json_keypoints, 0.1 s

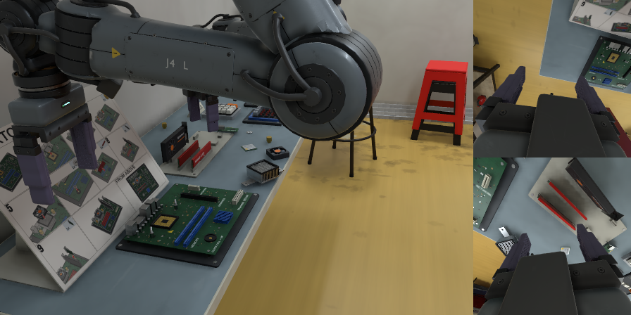R 226 -338 128, 1 0 -100, 75 -66 1, 87. L 212 242 265, 0 0 -100, 0 -100 0, 94. Base. Camera -187 721 550, 27 -86 -42, -96 -27 -5
{"right": {"points": [225.7, -338.2, 248.4, 186.5, -302.8, 128.1, 266.4, -373.9, 128.7]}, "left": {"points": [211.6, 242.2, 385.0, 211.6, 185.2, 265.0, 211.6, 299.2, 265.0]}, "base": [0.0, 0.0, 0.000]}

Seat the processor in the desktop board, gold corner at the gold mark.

{"right": {"points": [205.4, -369.6, 232.4, 174.6, -358.3, 112.2, 237.6, -380.8, 112.6]}, "left": {"points": [212.0, 241.7, 384.9, 212.0, 184.7, 264.9, 212.0, 298.7, 264.9]}}
